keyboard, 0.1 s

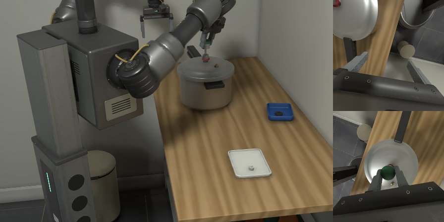R 140 614 1785, -22 94 26, 77 0 64, 34. L -64 593 1873, 0 100 0, -99 0 -13, 110. Base. Camera 1702, -2 46 89, 100 4 0

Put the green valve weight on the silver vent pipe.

R> d1 f6 x34
